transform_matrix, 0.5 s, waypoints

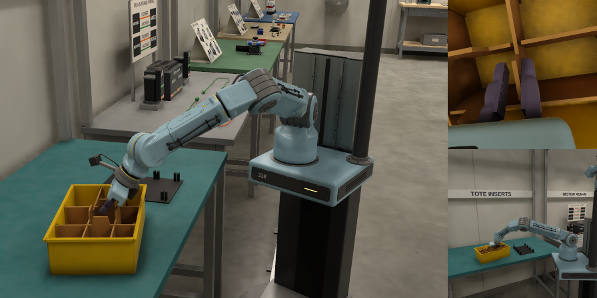R 753 -174 95, 38 -45 -81, -76 -64 0, 16. Camera 1589 809 719, -76 -55 -34, -59 80 3
matrix: 0.524 -0.764 0.375 0.753 -0.619 -0.645 -0.448 -0.174 0.585 0.003 -0.811 0.095; gripper: 0.016

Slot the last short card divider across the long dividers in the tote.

matrix: 0.525 -0.764 0.375 0.737 -0.619 -0.645 -0.448 -0.172 0.584 0.003 -0.811 0.156; gripper: 0.072
